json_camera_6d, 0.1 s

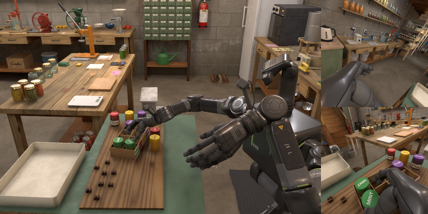R -147 145 1403, -57 82 6, -47 -39 80, 68, tips 14 5 124, 24 88 126, 6 88 125, -10 40 66, -22 39 59. L 100 106 759, -73 38 57, 46 -34 82, 96, tips 15 12 123, 21 -106 124, 4 -106 125, -13 -107 122, -28 -104 102. Base. Camera 871, 0 -90 -43
{"right": {"position": [-0.147, 0.145, 1.403], "rotation": [-0.674, -0.427, -0.603, -0.466, -0.387, 0.795], "gripper": 0.068, "thumb": [0.014, 0.005, 0.124], "index": [0.024, 0.088, 0.126], "middle": [0.006, 0.088, 0.125], "ring": [-0.010, 0.040, 0.066], "little": [-0.022, 0.039, 0.059]}, "left": {"position": [0.100, 0.106, 0.759], "rotation": [-0.508, -0.858, -0.073, 0.458, -0.341, 0.821], "gripper": 0.096, "thumb": [0.015, 0.012, 0.123], "index": [0.021, -0.106, 0.124], "middle": [0.004, -0.106, 0.125], "ring": [-0.013, -0.107, 0.122], "little": [-0.028, -0.104, 0.102]}, "base": [0.000, 0.000, 0.000]}

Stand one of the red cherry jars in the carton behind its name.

{"right": {"position": [-0.124, 0.119, 1.418], "rotation": [-0.646, -0.413, -0.642, -0.527, -0.367, 0.767], "gripper": 0.068, "thumb": [0.015, 0.005, 0.124], "index": [0.024, 0.089, 0.126], "middle": [0.006, 0.088, 0.125], "ring": [-0.010, 0.040, 0.066], "little": [-0.021, 0.039, 0.058]}, "left": {"position": [0.100, 0.106, 0.759], "rotation": [-0.507, -0.859, -0.073, 0.458, -0.340, 0.822], "gripper": 0.096, "thumb": [0.015, 0.012, 0.123], "index": [0.021, -0.106, 0.124], "middle": [0.004, -0.106, 0.125], "ring": [-0.013, -0.107, 0.122], "little": [-0.028, -0.104, 0.102]}, "base": [0.000, 0.000, 0.000]}
